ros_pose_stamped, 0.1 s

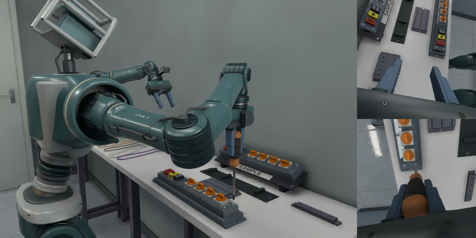R 358 -409 1056, 1 0 -100, 99 14 1, 29. L 457 105 1122, 0 -66 -75, -100 1 0, 50. Base. Camera -197 -939 1288, 56 81 -18, 82 -57 -1
right_pose: {position: {x: 0.3579, y: -0.4089, z: 1.0564}, orientation: {x: 0.657, y: 0.754, z: 0.004, w: 0.002}}
right_gripper: {position: 0.0287}
left_pose: {position: {x: 0.4571, y: 0.1050, z: 1.1216}, orientation: {x: 0.660, y: -0.663, z: 0.249, w: 0.251}}
left_gripper: {position: 0.0505}
base: {forward: 0.0000, left: 0.0000, turn_left: 0.000}

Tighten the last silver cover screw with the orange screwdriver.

right_pose: {position: {x: 0.3565, y: -0.4090, z: 1.0564}, orientation: {x: 0.448, y: 0.894, z: 0.005, w: 0.001}}
right_gripper: {position: 0.0000}
left_pose: {position: {x: 0.4571, y: 0.1051, z: 1.1216}, orientation: {x: 0.660, y: -0.663, z: 0.249, w: 0.251}}
base: {forward: 0.0000, left: -0.0001, turn_left: 0.000}
